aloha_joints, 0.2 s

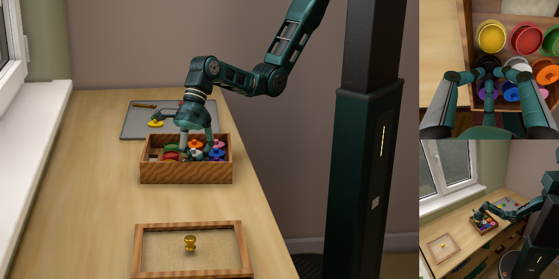R joints -83 33 83 13 -78 161, 124 531 61, 1 0 -100, 23 -97 0, 19, tips 0 -18 151, 16 9 151, -15 9 151. Torso joints 704. Base. Camera -879 1620 710, 61 -70 -37, -76 -65 0
[-1.444, 0.572, 1.446, 0.230, -1.358, 2.807, 0.13, 0.000, -0.018, 0.151, 0.016, 0.009, 0.151, -0.015, 0.009, 0.151, 0.704, 0.000, 0.000, 0.000]

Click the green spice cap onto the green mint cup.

[-1.444, 0.573, 1.447, 0.230, -1.360, 2.808, 0.15, 0.000, -0.019, 0.152, 0.016, 0.010, 0.151, -0.017, 0.009, 0.152, 0.704, 0.000, 0.000, 0.000]
